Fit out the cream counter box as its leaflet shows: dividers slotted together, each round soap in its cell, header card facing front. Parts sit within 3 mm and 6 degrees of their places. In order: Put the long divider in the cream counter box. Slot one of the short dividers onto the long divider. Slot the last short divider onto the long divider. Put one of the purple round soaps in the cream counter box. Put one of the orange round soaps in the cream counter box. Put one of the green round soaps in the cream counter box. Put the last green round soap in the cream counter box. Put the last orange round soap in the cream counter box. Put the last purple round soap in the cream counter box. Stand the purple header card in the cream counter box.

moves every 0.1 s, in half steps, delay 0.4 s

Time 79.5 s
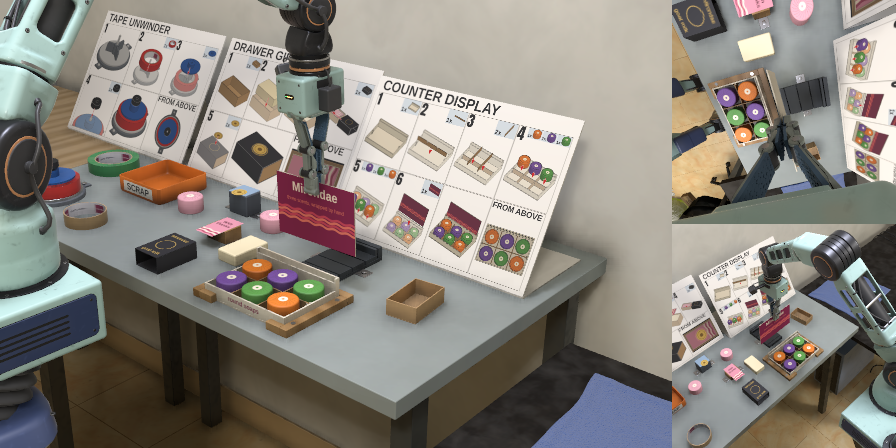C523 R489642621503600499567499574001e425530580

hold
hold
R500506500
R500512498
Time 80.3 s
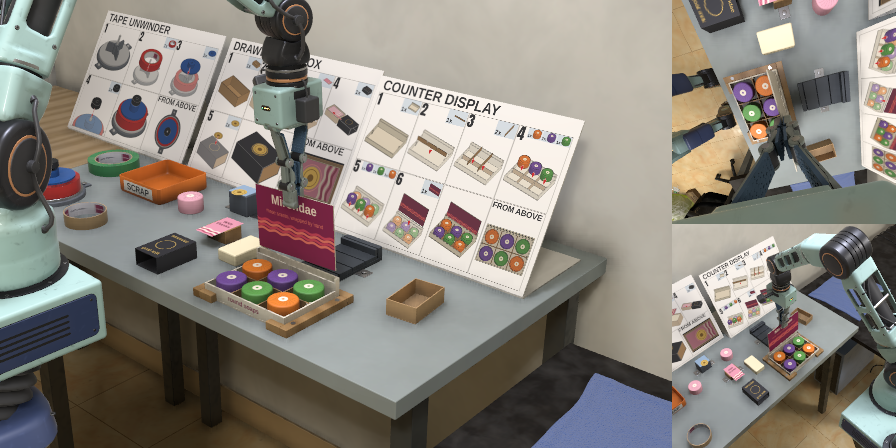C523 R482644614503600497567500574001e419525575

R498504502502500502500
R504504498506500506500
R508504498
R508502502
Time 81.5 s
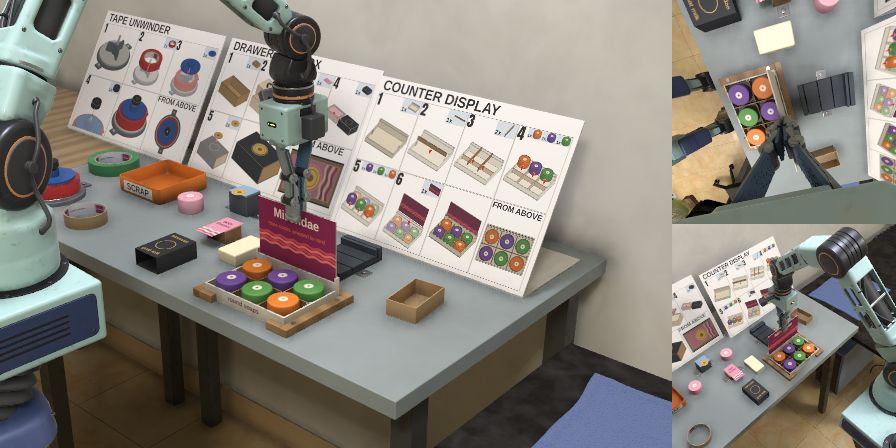C523 R483651614500600500567500574001e423527577

R500506500
hold
hold
R500506500498500500510
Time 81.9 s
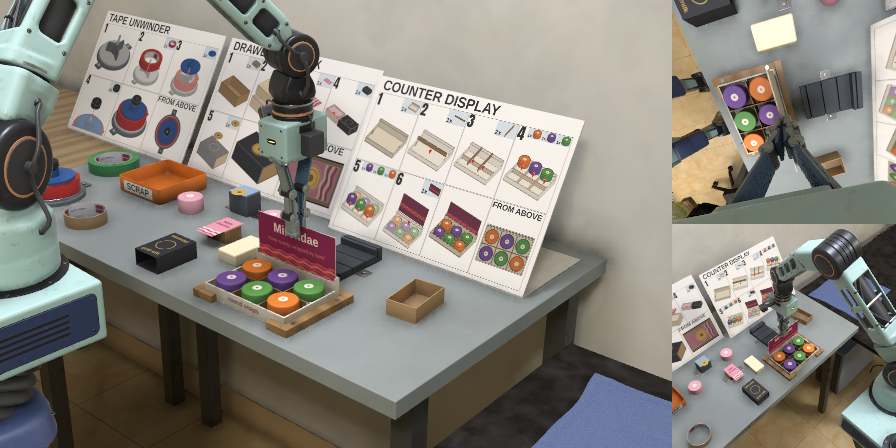C523 R483657614500600500567500574001e425529579

R500506500498500500508
R500504500
hold
R500488500
R500468500
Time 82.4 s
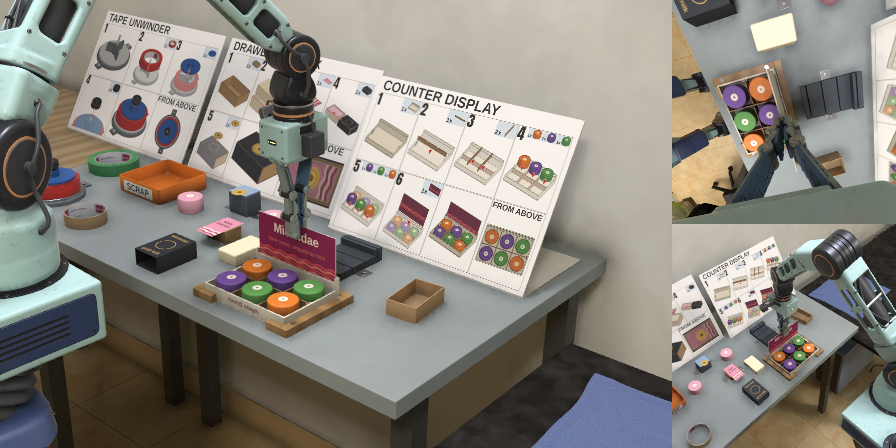C523 R483657614500600500567500574008e426530579

R498442496
R496416488
R491408470500500500540
R486412447500500500540
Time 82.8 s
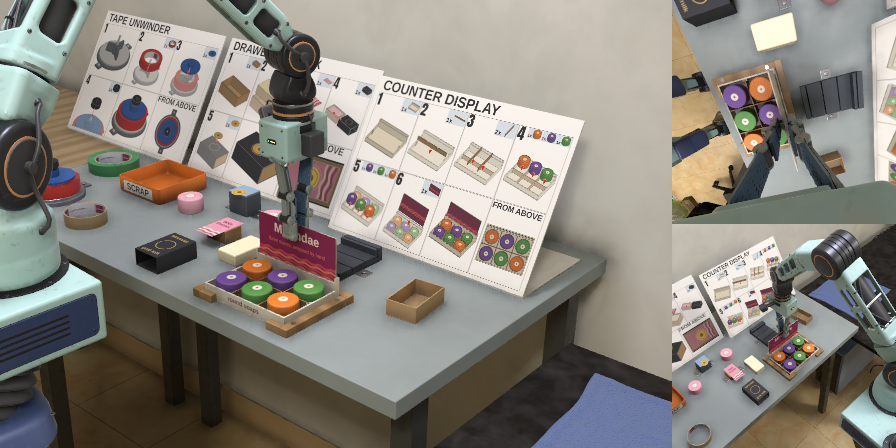C523 R483656614500600499567500574014e425530579

R484432439500500502540
R488454452500500502540
R493474472498500500540
R496490488498500500540
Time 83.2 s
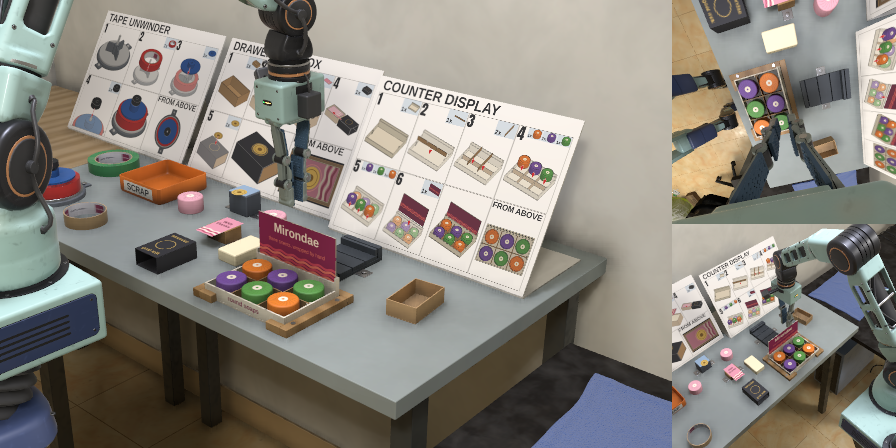C523 R482638609501600500567500574020e420522571

R500498498498500502540
R502500500498500502540
R500500500500500500540
R498500500500500500529
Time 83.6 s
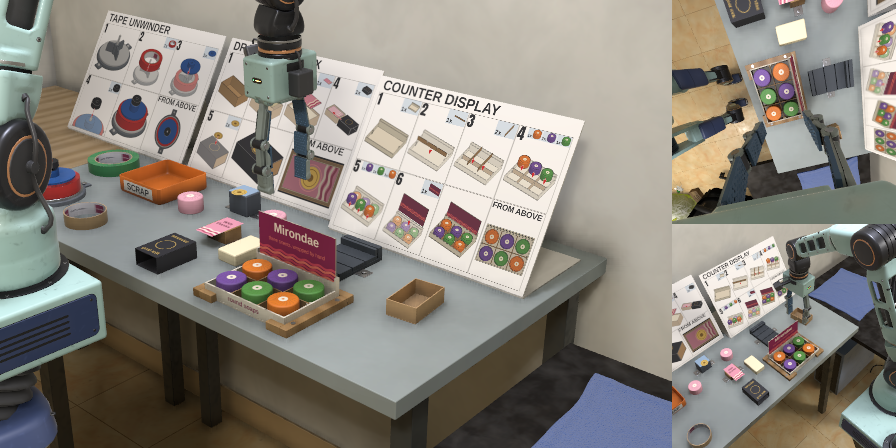C523 R479629600501600500567499574073e415515559

R500500500
hold
hold
hold
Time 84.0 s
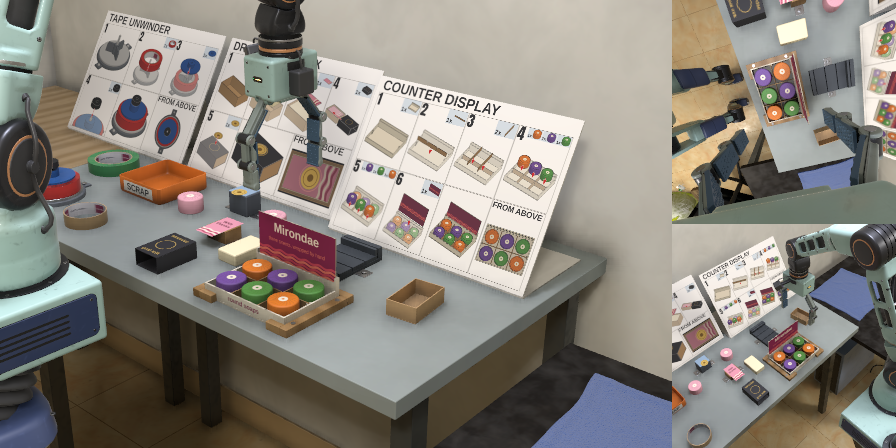C523 R479629600500600500567500574130e415515559

hold
hold
hold
hold
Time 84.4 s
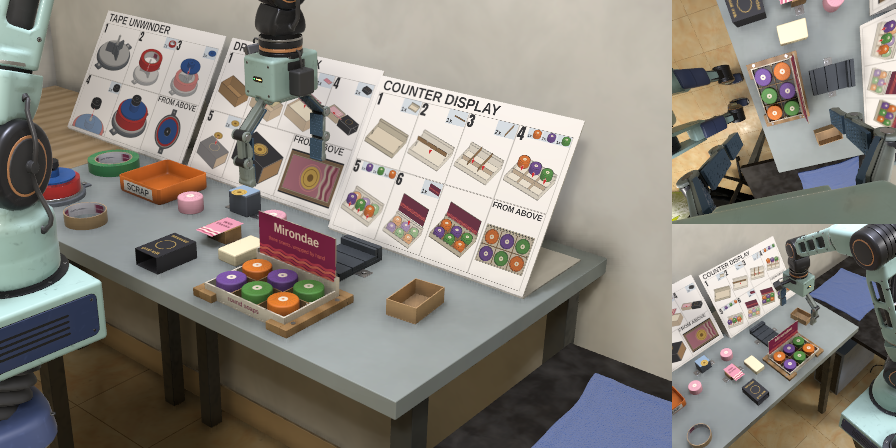C523 R479629600500600500567500574138e415515560

hold
hold
hold
hold
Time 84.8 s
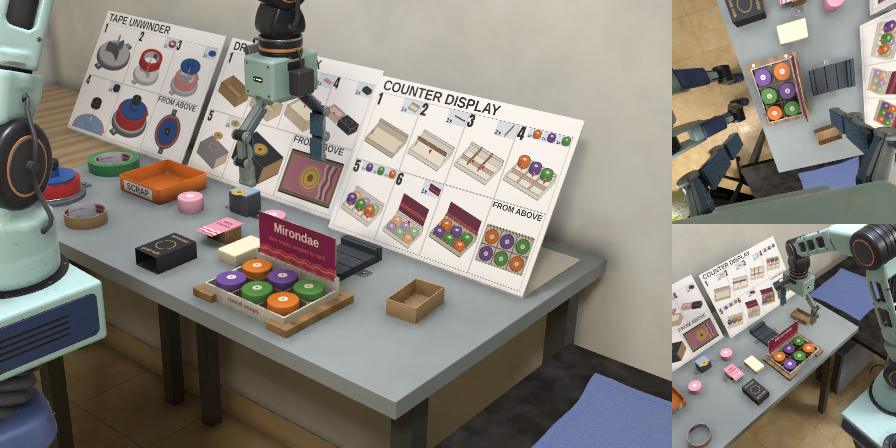C523 R479629600500600500567500574138e415515560

hold
hold
hold
hold
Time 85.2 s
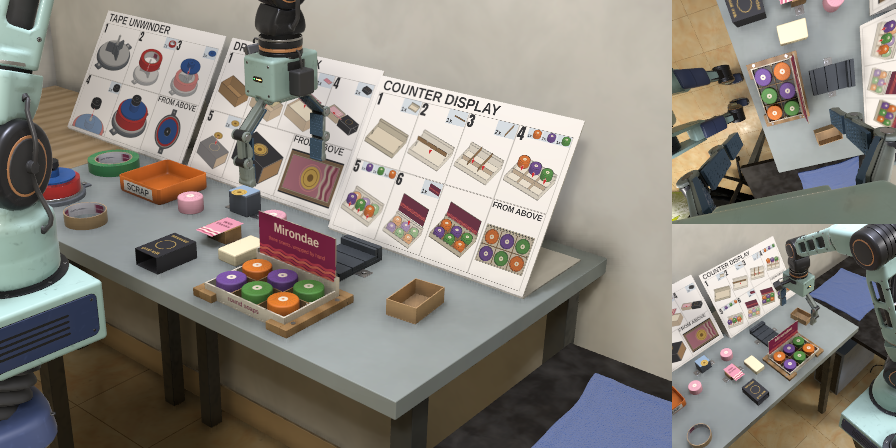C523 R479629600500600500567500574138e415515560

done
